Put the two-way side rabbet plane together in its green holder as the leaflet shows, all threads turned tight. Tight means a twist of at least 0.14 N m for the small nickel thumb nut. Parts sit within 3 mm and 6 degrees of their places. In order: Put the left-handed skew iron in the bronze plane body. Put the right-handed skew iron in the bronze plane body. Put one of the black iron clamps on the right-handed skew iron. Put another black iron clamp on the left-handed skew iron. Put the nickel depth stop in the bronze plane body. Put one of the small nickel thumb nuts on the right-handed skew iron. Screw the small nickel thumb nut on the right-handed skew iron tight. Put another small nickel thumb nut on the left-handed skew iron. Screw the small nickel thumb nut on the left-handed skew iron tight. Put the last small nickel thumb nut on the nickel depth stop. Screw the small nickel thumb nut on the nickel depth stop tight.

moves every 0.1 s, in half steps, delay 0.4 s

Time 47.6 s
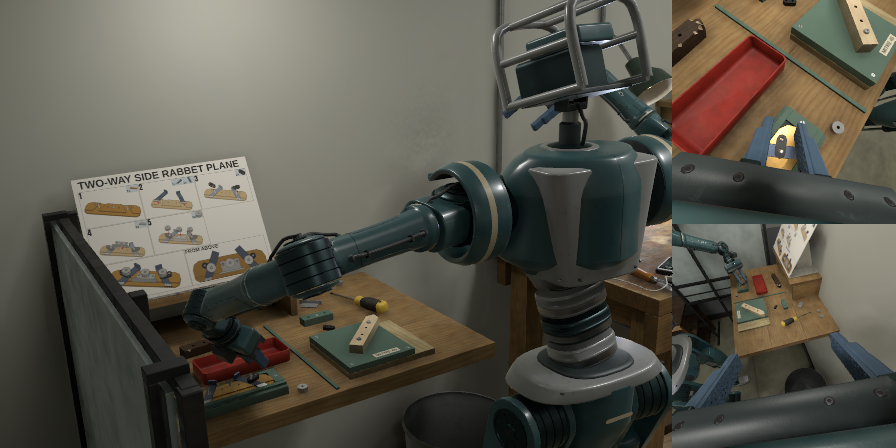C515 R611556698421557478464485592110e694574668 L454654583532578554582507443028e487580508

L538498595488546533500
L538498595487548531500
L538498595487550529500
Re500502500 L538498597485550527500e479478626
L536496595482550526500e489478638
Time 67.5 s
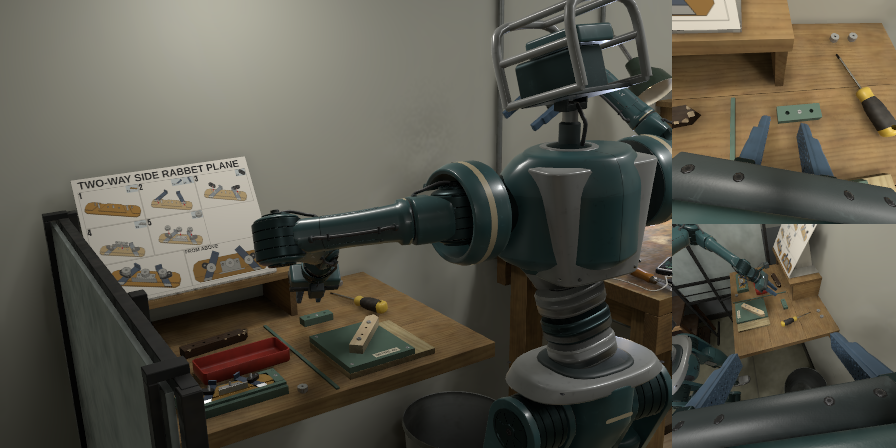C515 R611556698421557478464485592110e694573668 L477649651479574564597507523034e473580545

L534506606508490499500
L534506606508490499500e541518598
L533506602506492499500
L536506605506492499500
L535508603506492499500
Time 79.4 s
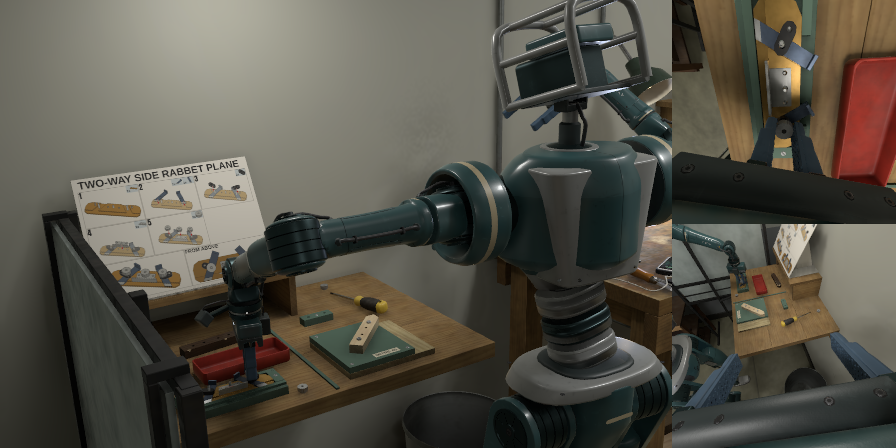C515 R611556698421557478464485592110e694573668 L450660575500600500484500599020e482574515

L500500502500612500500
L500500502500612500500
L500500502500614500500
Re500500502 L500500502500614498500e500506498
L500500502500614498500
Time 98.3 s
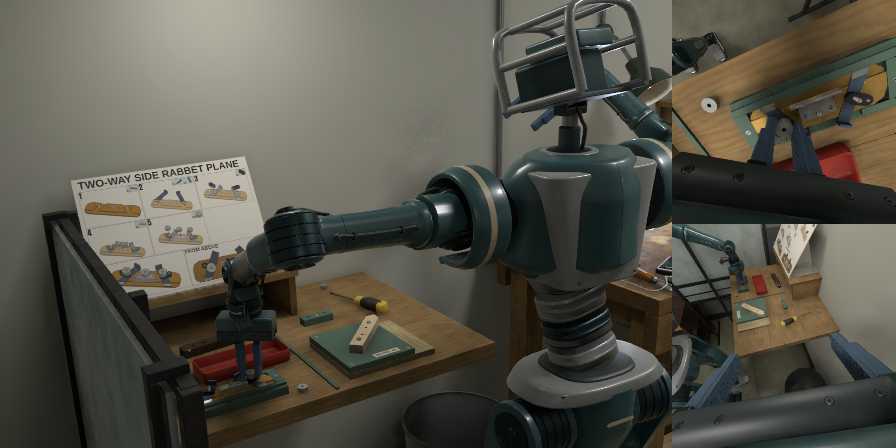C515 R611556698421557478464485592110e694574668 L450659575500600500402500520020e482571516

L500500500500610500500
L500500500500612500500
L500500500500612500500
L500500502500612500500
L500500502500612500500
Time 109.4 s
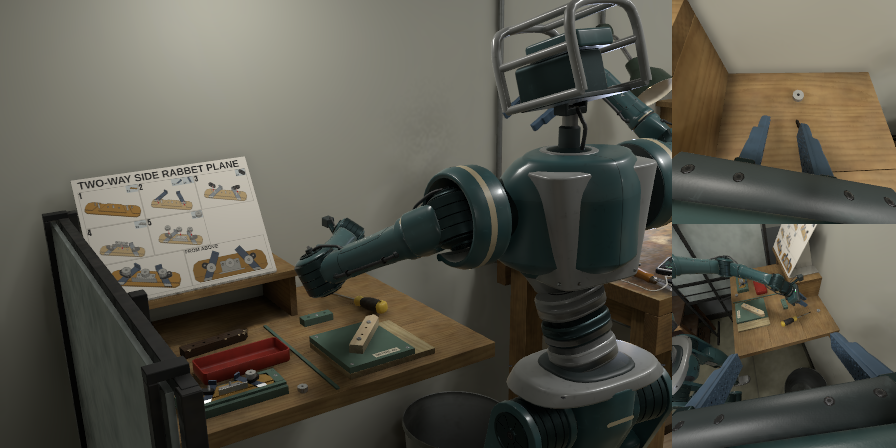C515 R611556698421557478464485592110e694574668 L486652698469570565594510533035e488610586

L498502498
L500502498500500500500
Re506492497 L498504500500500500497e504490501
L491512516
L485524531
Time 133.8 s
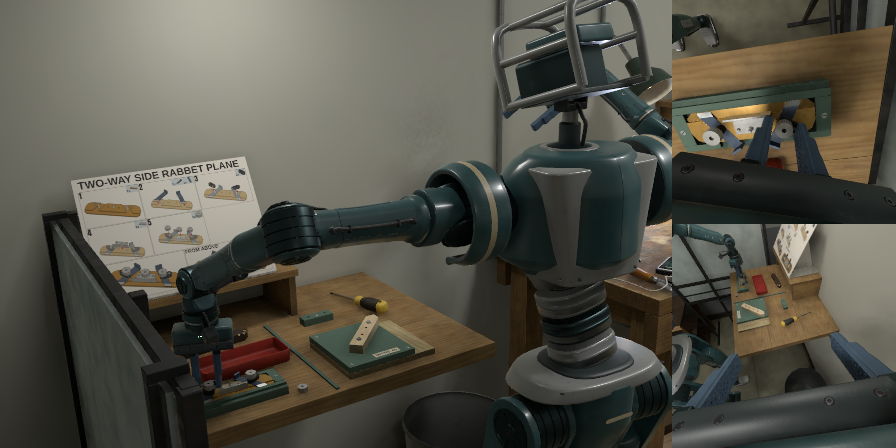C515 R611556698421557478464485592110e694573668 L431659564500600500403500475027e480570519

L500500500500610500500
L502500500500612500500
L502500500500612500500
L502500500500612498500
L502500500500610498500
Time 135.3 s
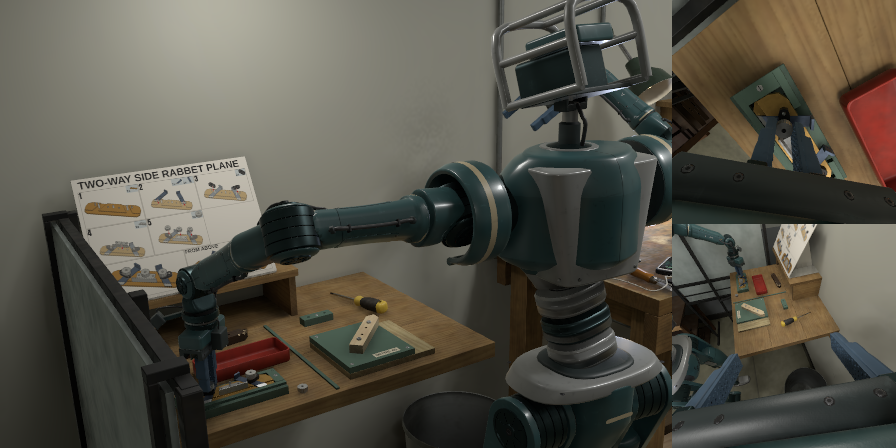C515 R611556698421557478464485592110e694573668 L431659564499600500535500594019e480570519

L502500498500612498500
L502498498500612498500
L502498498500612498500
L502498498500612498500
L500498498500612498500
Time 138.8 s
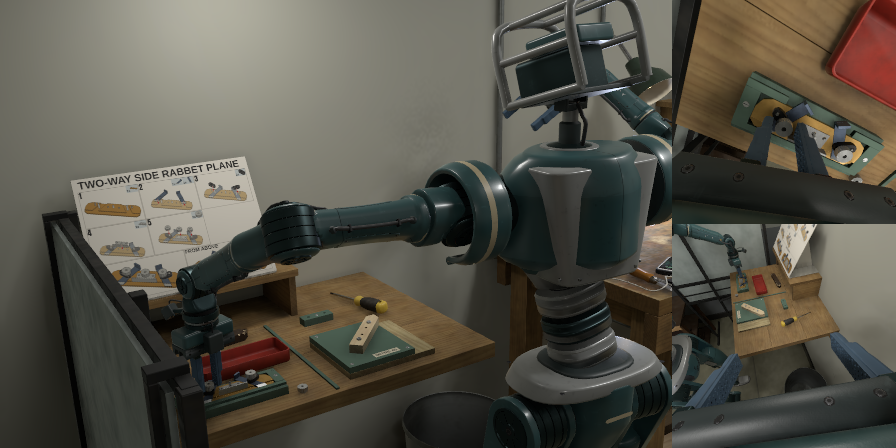C515 R611556698421557478464485592110e694573668 L431659564500600500564500576027e480570519

L500500500498388500500
L500500500500386502500
L500500498498386500500
L500500500500388500500
L500500502500386500500
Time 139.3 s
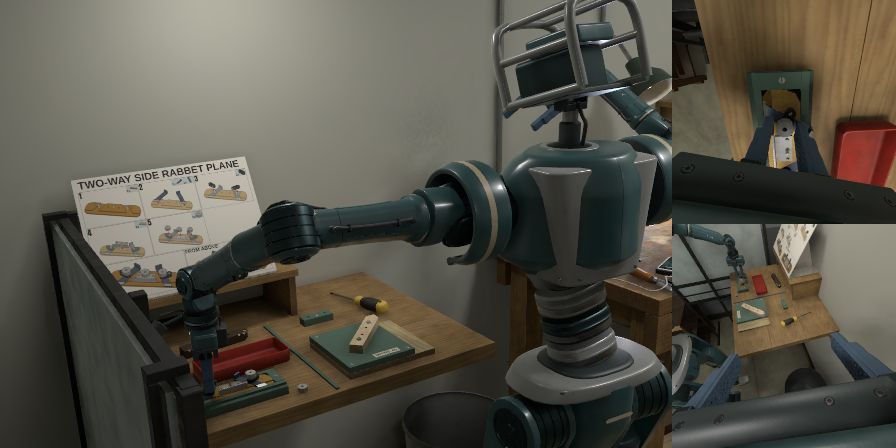C515 R611556698421557478464485592110e694573668 L431659564500600500466500594027e480570519

L500500500498386500500
L500500500498386500500
L500500500500394500473
hold
L500500500500500500500
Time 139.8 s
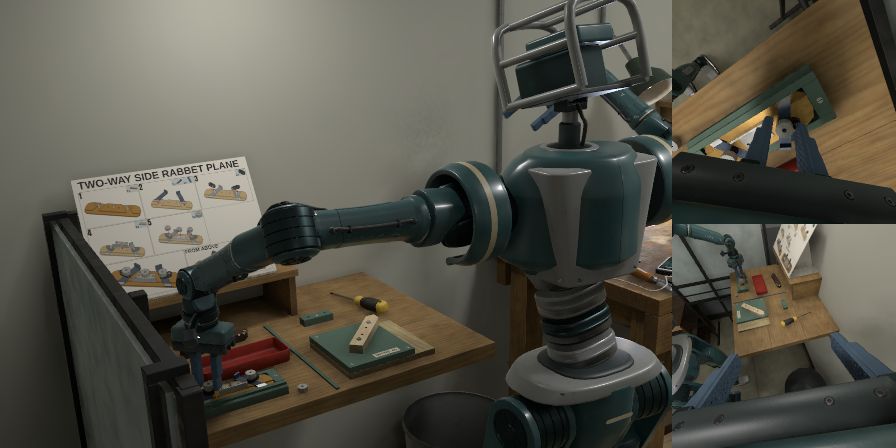C515 R611556698421557478464485592110e694573668 L431659564500600500402500518027e480570519

L502500500500556500500
L502500500500594500500
L502500500500608500500
L502500500500612500500
L502500500500612500500
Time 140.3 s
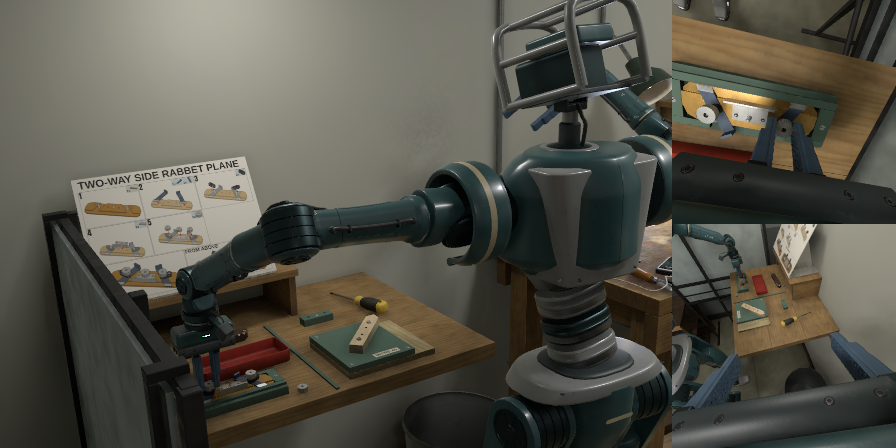C515 R611556698421557478464485592110e694573668 L431659564500600500411500455019e480570519

L502500500502612500500
L502500500502614498500
L502500500500612498500
L502500500500610500500
L502500500500612500500
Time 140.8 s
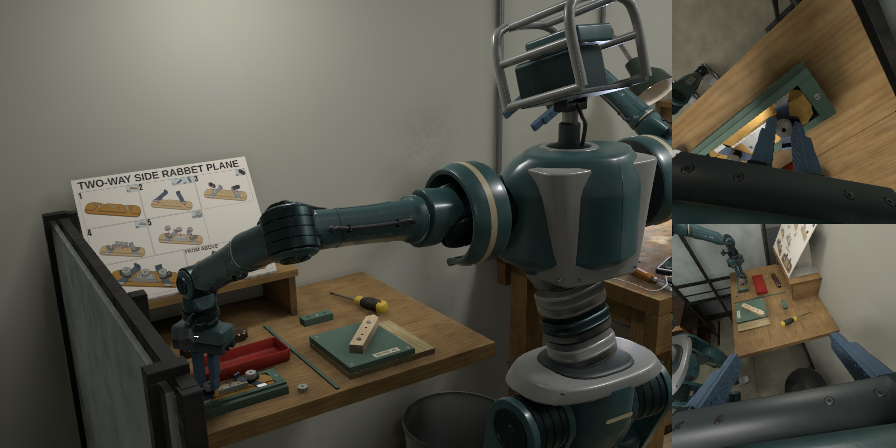C515 R611556698421557478464485592110e694573668 L431659564500600499411500546019e480569519

L502500500500614498500
L502500500500612498500e501508494
L502500500500612498500
L502500500500612498500
L502500498502612498500
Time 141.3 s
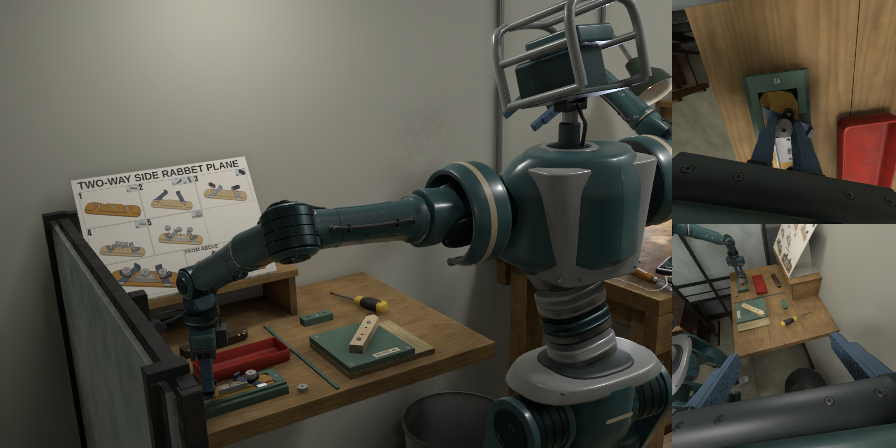C515 R611556698421557478464485592110e694573668 L431659564499600500495500600019e480569519

L502498498502612498500
L502498498500612498500
L502498498500612498500
L502498498500610498500
L502498498500612498500
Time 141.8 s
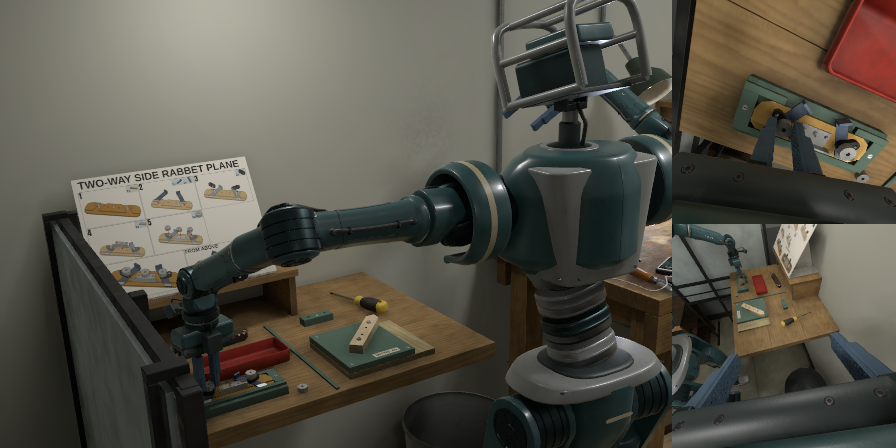C515 R611556698421557478464485592110e694573668 L431659564500600500583501556019e480570519

L502498498500612498500
L502498498500612498500
L500498498500612498500
L500498498500612498500
L500498498500610498500
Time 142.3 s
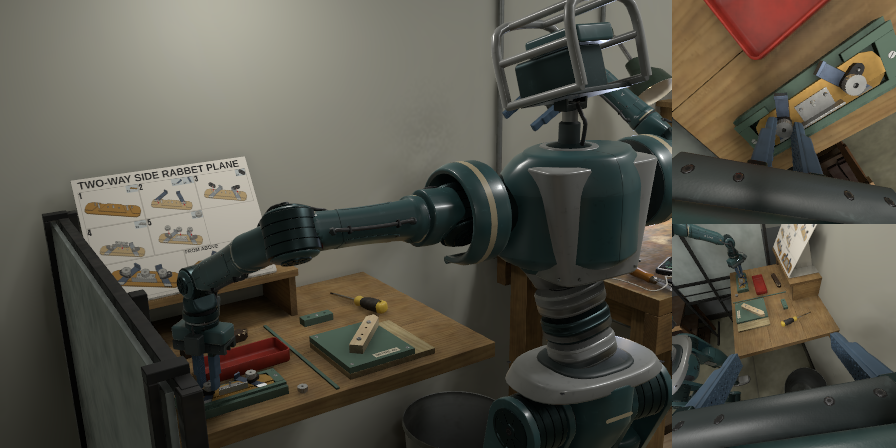C515 R611556698421557478464485592110e694573668 L431659564499600500590501457019e480570519

L500498498500612498500
L500498500500612498500
L500498500500604500500
L500498500500566500500
hold
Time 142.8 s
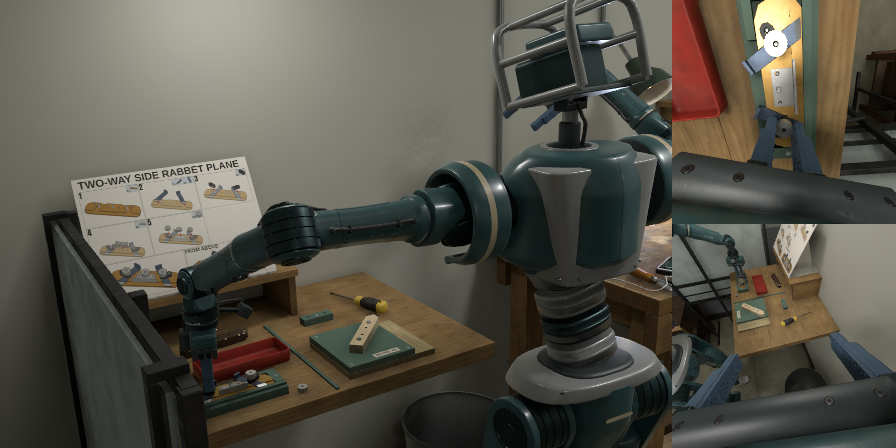C515 R611556698421557478464485592110e694573668 L431659564500600500510500400019e480570519

hold
hold
L500498500500456500510
L500498500500412500508
L502500500500392500500
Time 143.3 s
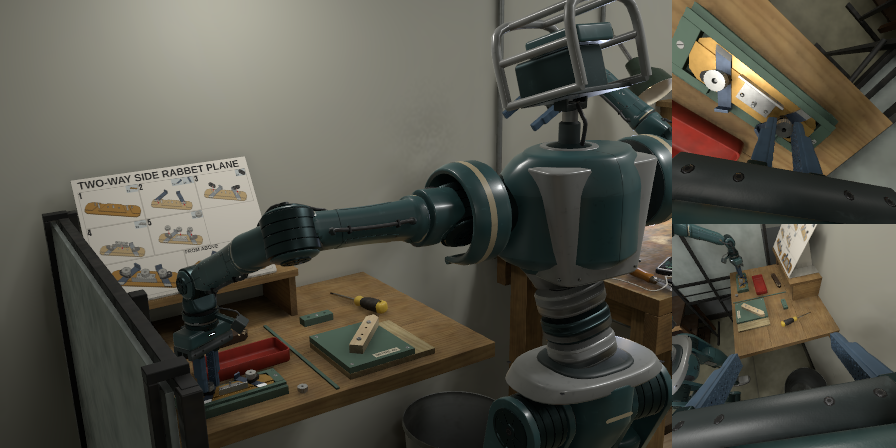C515 R611556698421557478464485592110e694573668 L431659564500600500443500418019e480570519

L502500500500392500500
L500500500498392500500
L500500500498392500500e501504496
L500502500500392500500
L500500500500392502500
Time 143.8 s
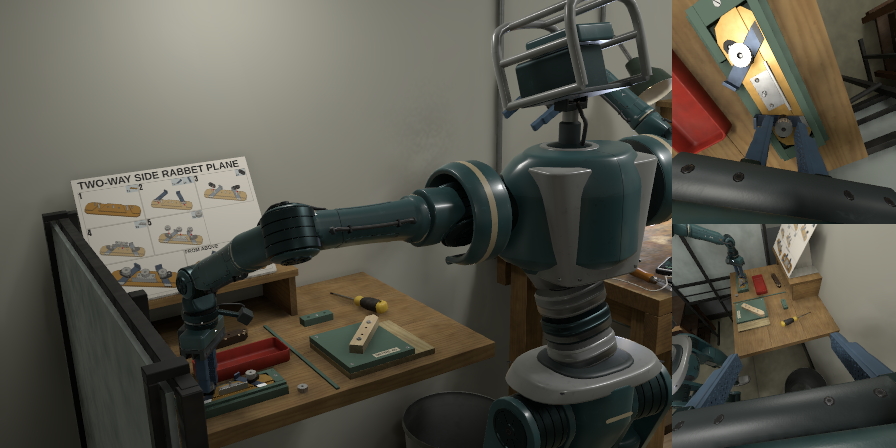C515 R611556698421557478464485592110e694573668 L431659564500600500491500400027e480570519

L500500500498392500500
L500500500500392500500
L500500500500392500500
L500500500500390500500
L500500500498392500500
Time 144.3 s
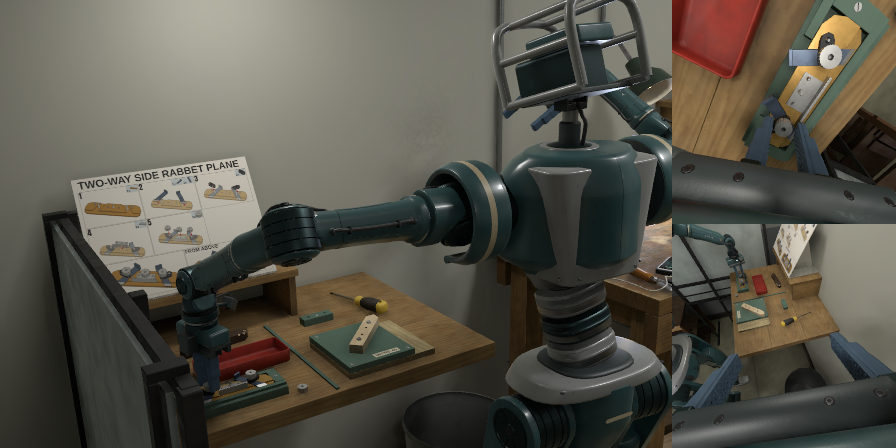C515 R611556698421557478464485592110e694573668 L431659564500600500579500438027e480570519

L500500500498394500500
L500500500498392502500
L500500500500392502500
L500500500500390500500
L500500500500390500500
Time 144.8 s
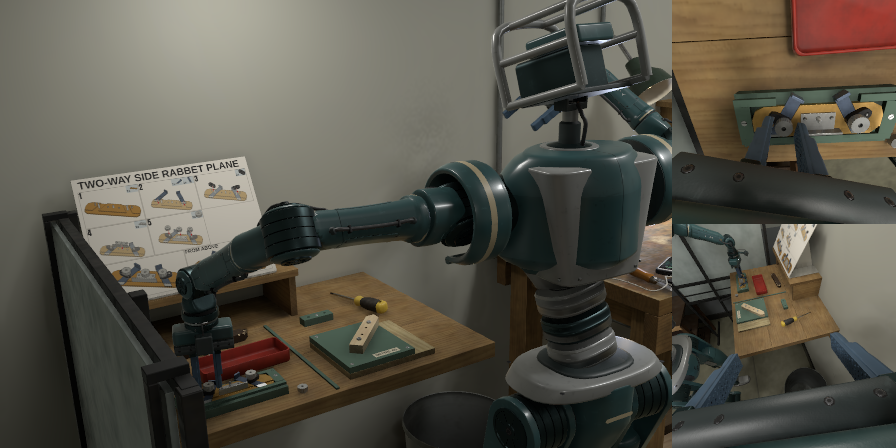C515 R611556698421557478464485592110e694573668 L431659564500600500595500533027e480570519

L500500500498394500500
L500500500498392500500
L500500500500390500500e501504496
L500500500500400502473
hold
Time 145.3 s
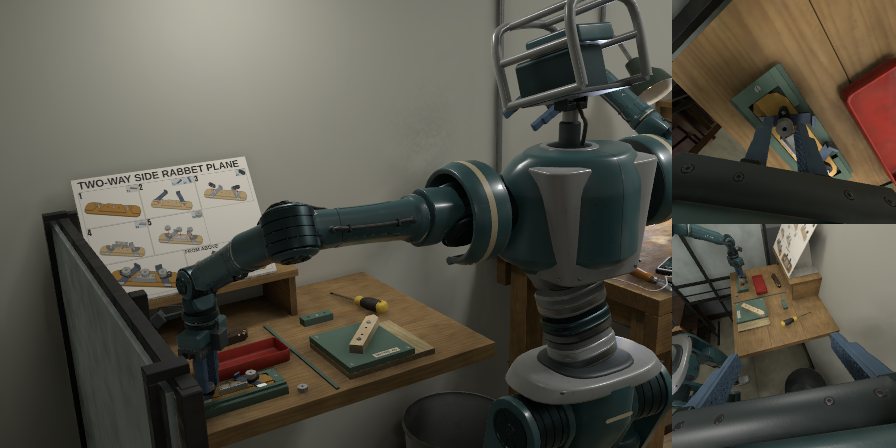C515 R611556698421557478464485592110e694573668 L431659564500600500523500597027e480570519

L500500500500500500500
L502500500500554498500
L502500500500590500500
L502500500500604500500
L500500500500608498500
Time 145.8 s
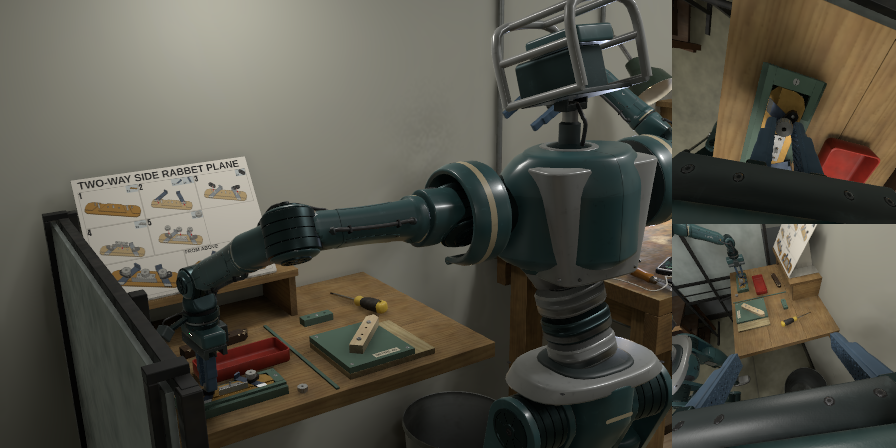C515 R611556698421557478464485592110e694573668 L431659564499600500444500583020e480570519

L500500500500608498500
L500500500500610500500
L502500500500610500500
L502500500500608500500
L502500500500608500500
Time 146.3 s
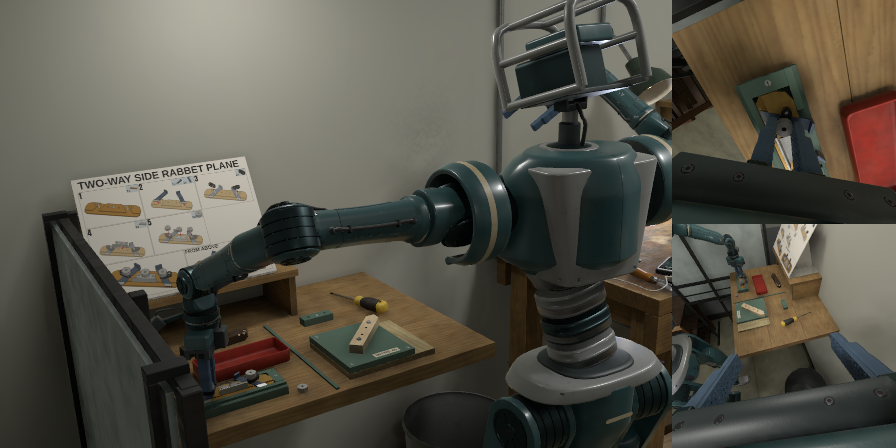C515 R611556698421557478464485592110e694573668 L431659564500600500515500599019e480570519

L502500500500610498500
L502500500500608498500
L502500500502610498500
L502500500502608498500
L502500500500610498500
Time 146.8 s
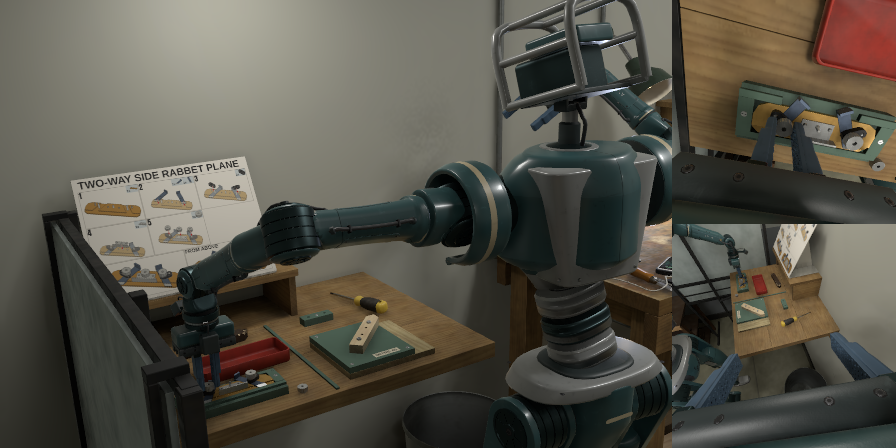C515 R611556698421557478464485592110e694573668 L431659564499600500592501540019e480570519

L502500500500610500500
L502500500500610498500
L502500500500610498500
L502500500500604498500e499508496
L500500498500566500500
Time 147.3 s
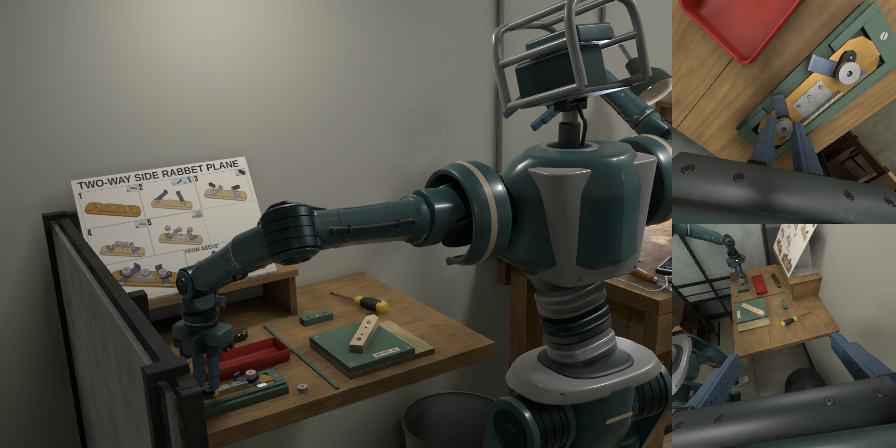C515 R611556698421557478464485592110e694573668 L431659564500600500583500445020e480570519

L500500498500528500500
hold
hold
L500500498500500500510
L500500498500500500509
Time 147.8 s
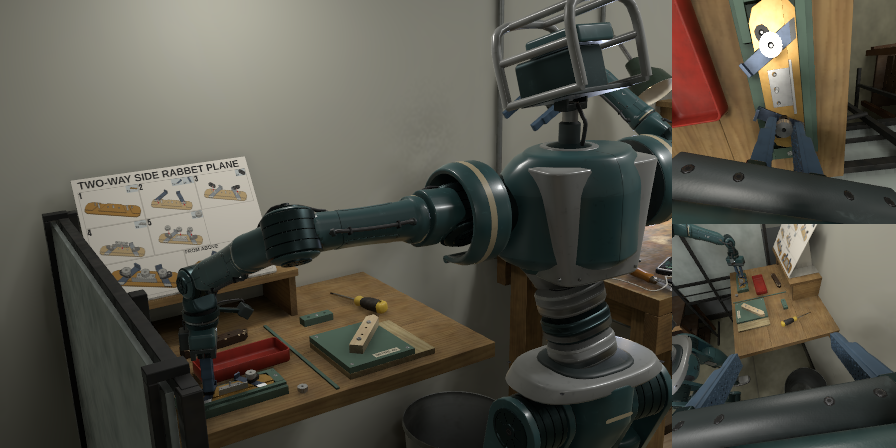C515 R611556698421557478464485592110e694573668 L431659564500600500512500401020e480571519

hold
hold
hold
hold
hold
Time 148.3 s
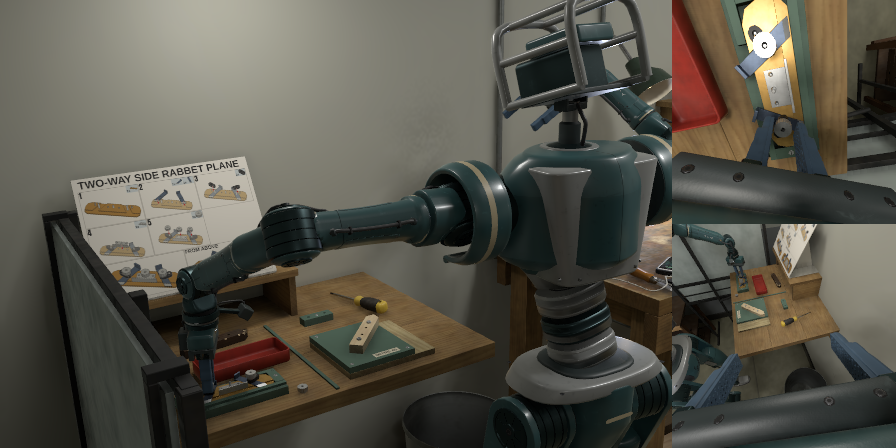C515 R611556698421557478464485592110e694573668 L431659564500600500509500400029e480570518

hold
L500502502
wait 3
L504484501498494500500
L509470502498484502506
L519474505498464509500
L530486509496442513500
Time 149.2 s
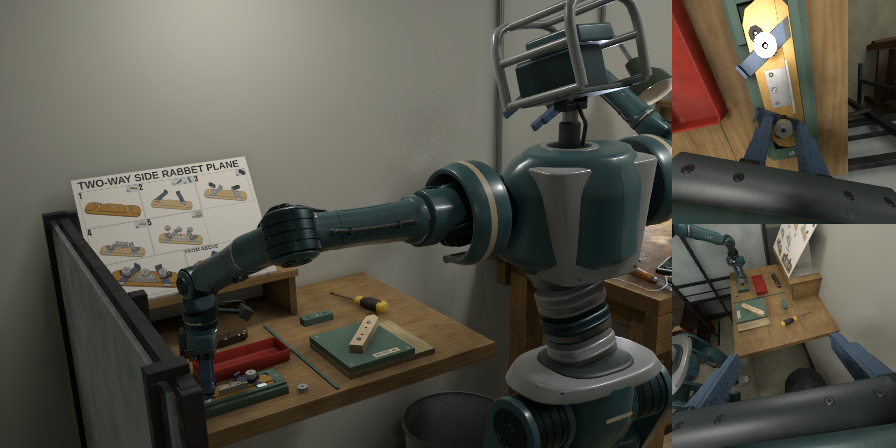C515 R611556698421557478464485592110e694573668 L431659564500600500509500400029e480571519

L539496511499428514500
L541498511501420516500
L543498510502418520500
L545498512504416522500
L545498512506416521500
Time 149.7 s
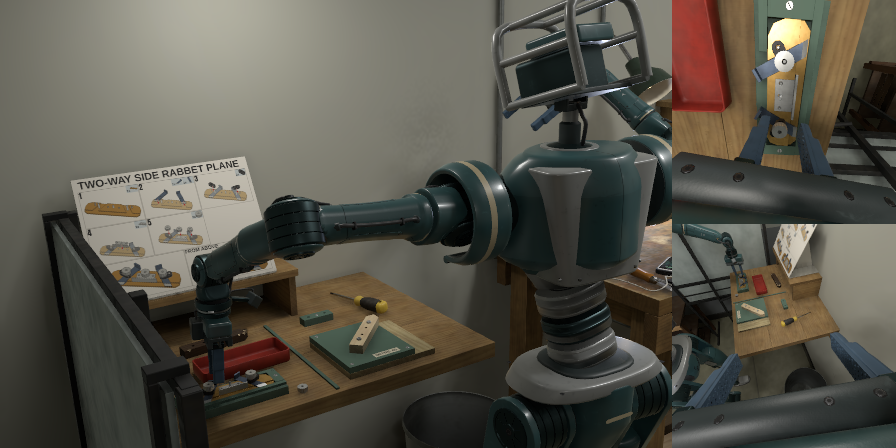C515 R611556698421557478464485592110e694573668 L436654566493600497541500409035e482567516

L545498512508416523500
L543498512513418524500
L543496512515418526500
L543496510517420525500
L545498512519420527500
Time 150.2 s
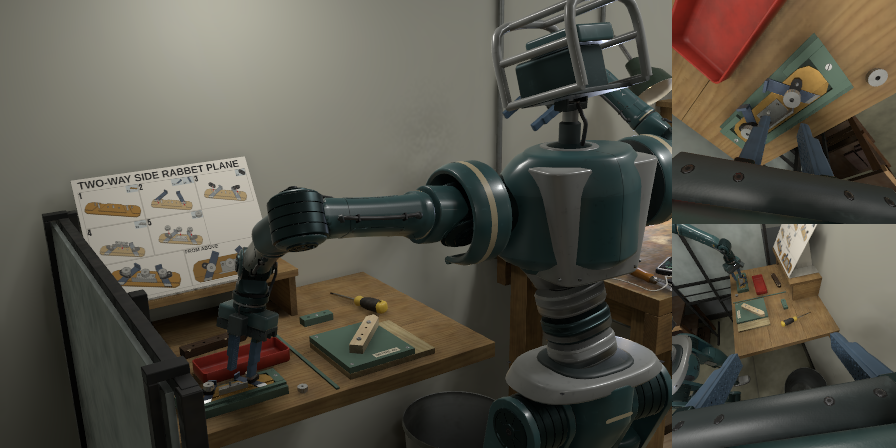C515 R611556698421557478464485592110e694573668 L448654569480597490591515461035e484563514

L545498512520420529500
L543498512522422529500
L543496512526424530500
L543496512528424531500
L545496512531424533500
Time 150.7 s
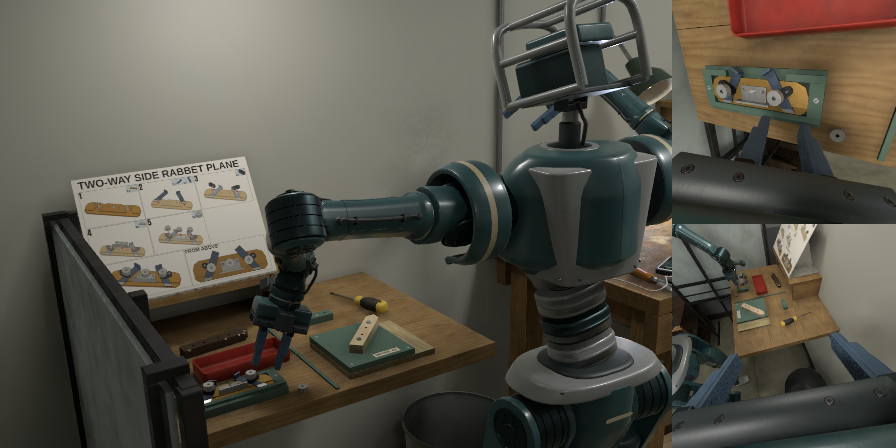C515 R611556698421557478464485592110e694573668 L460653572466593484586538535035e483564515

L543498510531428533500
L543498510532430533500
L545496512535430534500
L545496512537430536500
L541500513537436536500e491554549
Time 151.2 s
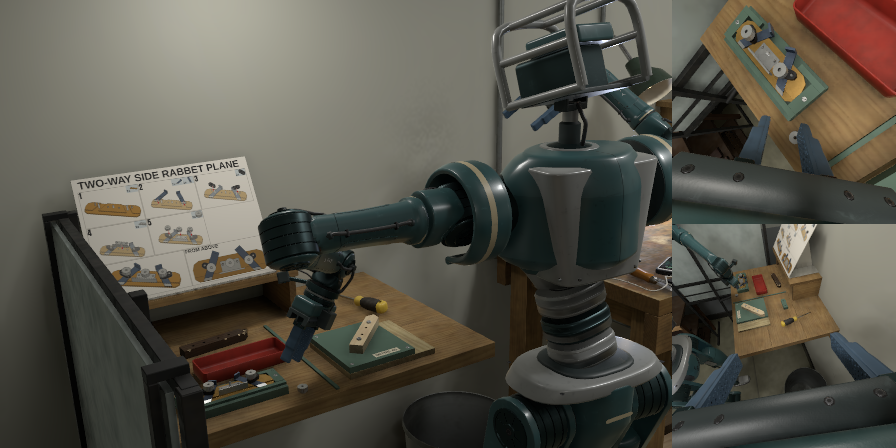C515 R611556698421557478464485592110e694573668 L472652575453586478530539587035e479573521

L530516509529454527500
L517530505517472517500
L508526501507486507500
L504510501
hold
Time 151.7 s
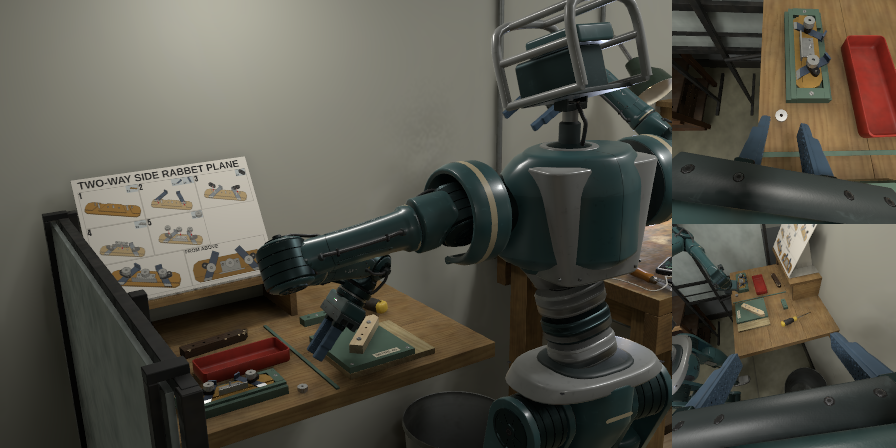C515 R611556698421557478464485592110e694573668 L483652578442577473465507593035e476587532

hold
L482512489500502498497
L464526480
L453536474
L455540476
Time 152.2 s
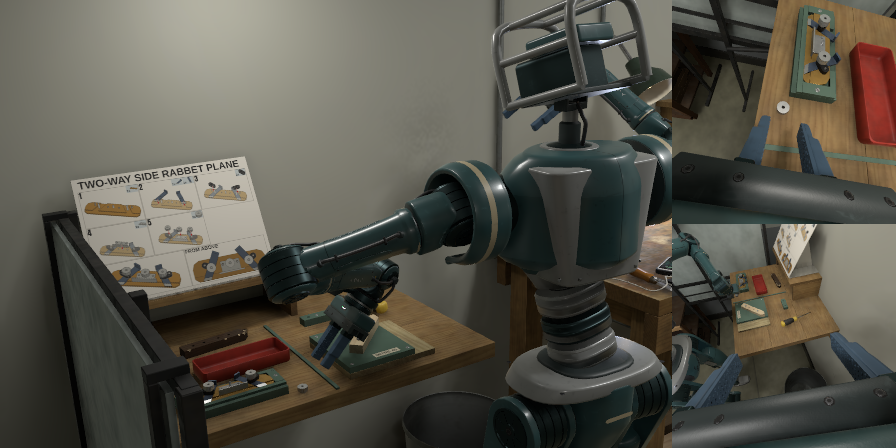C515 R611556698421557478464485592110e694573668 L485656579441575471456500590035e476592536

L470538483
L486532492
L498520498
hold
hold
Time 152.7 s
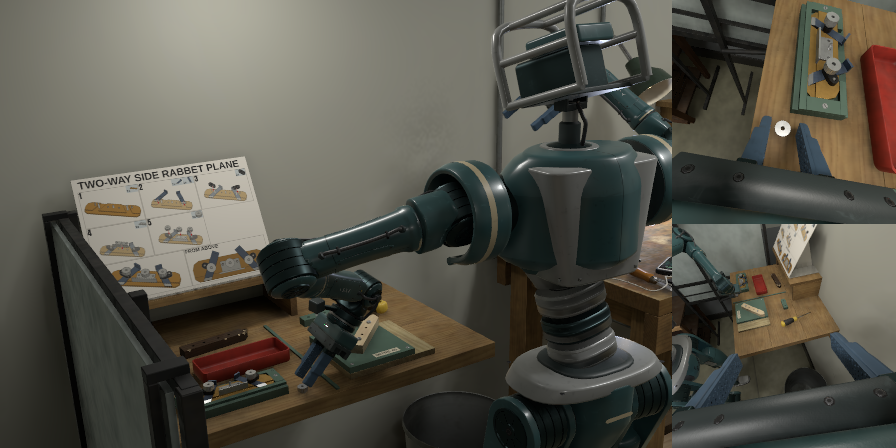C515 R611556698421557478464485592110e694573668 L475664573441576472457500590032e477588530

hold
L500498500
L500496500500500500468
hold
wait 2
L500496500
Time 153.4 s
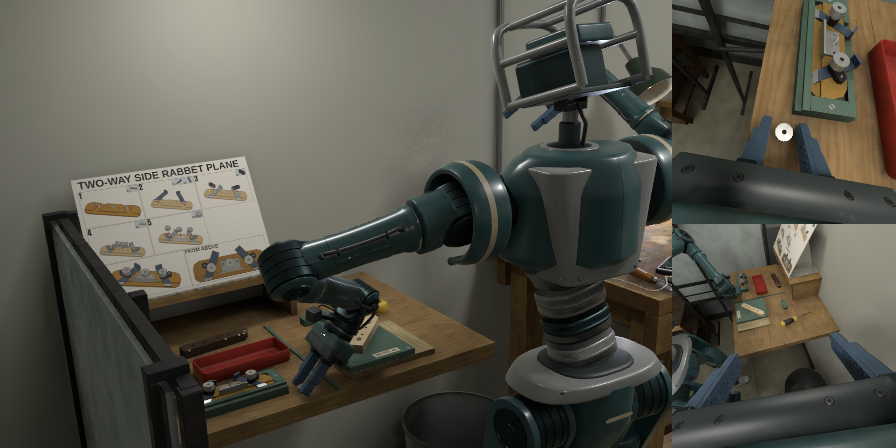C515 R611556698421557478464485592110e694573668 L474667573441576472457500590032e477589530

L500478500
L498458500
L488448500502490498500
L475448498503476495500
L455464496505458495500
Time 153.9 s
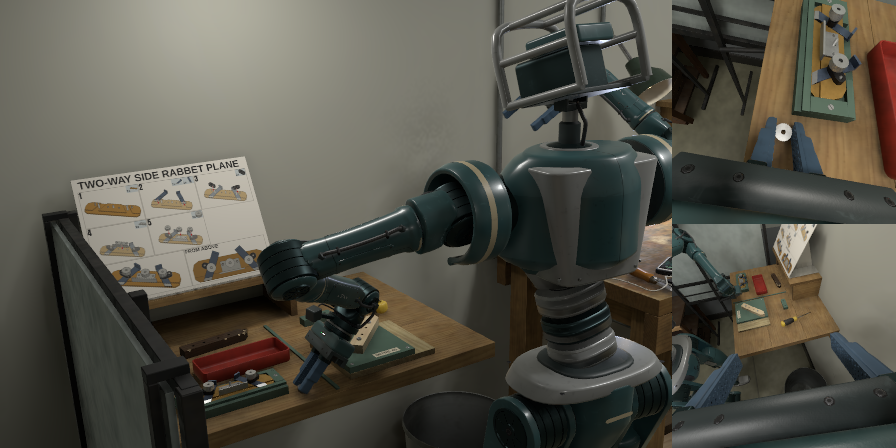C515 R611556698421557478464485592110e694573668 L474666573441576472457500590020e477588530

L436482496505444495500
L418490495505430495500
L412490496501424496500
L414492498496422499500
L418494499492424501500
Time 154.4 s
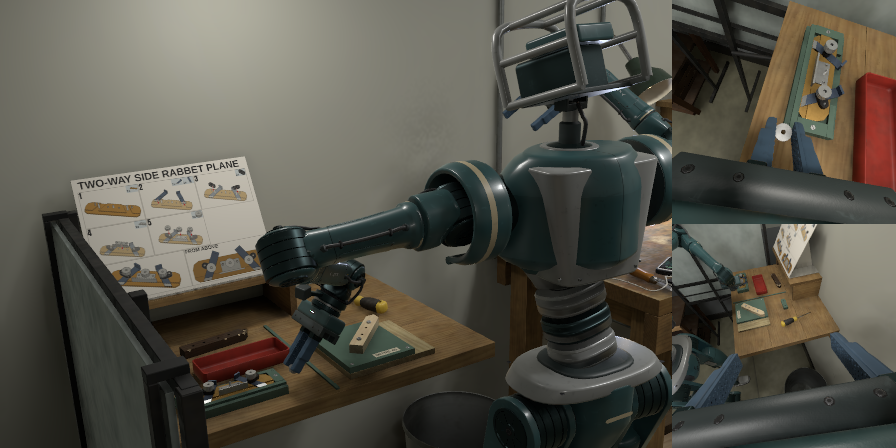C515 R611556698421557478464485592110e694573668 L469655573449578464443500582020e477581527

L435498500490434502500
L451502499488446502500
L473502499491468504500
hold
hold
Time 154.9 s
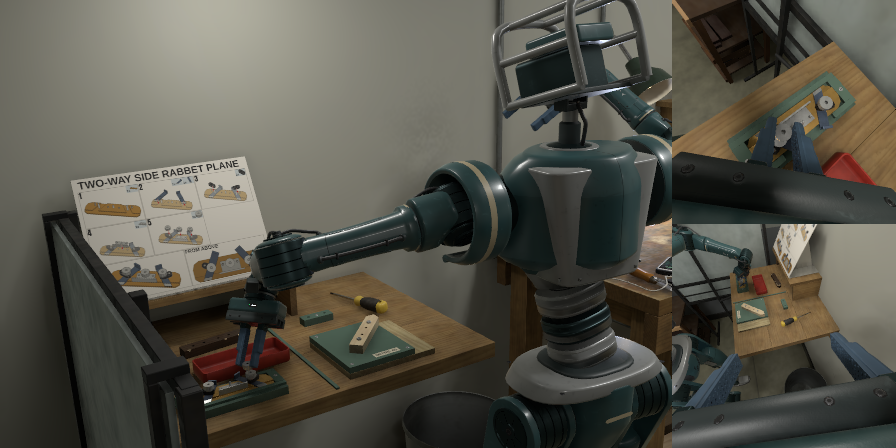C515 R611556698421557478464485592110e694573668 L447653572485579440403502526020e475587536

hold
hold
hold
L500512490
L501524482502502502500
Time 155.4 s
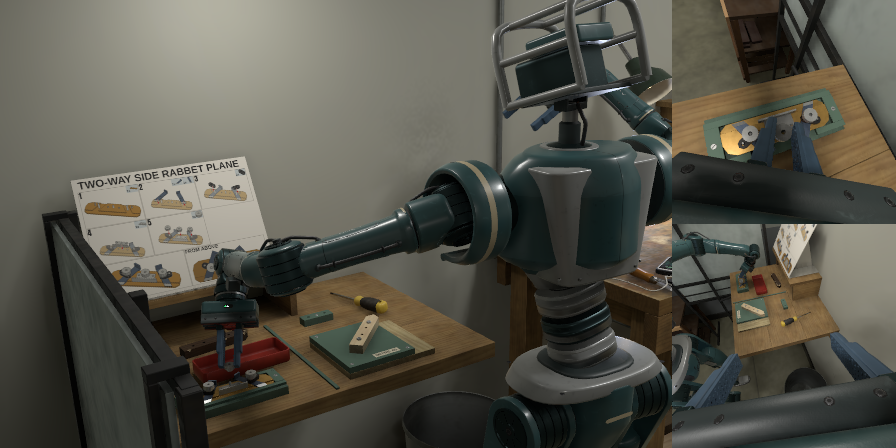C515 R611556698421557478464485592110e694573668 L440653571501575434400501500020e475592544

L501524484
L500518490
L499516496
L500516498
L500510500
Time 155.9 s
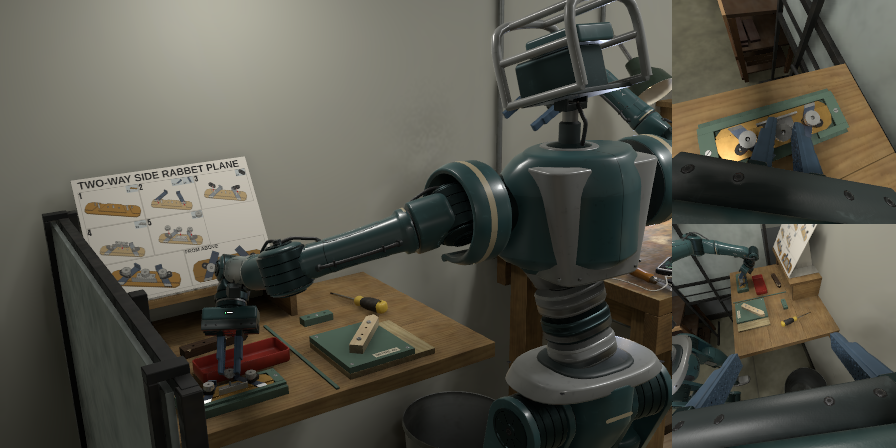C515 R611556698421557478464485592110e694573668 L441656569499576435400500501020e475592543

hold
hold
L500506500500500500510
hold
L500504500
hold
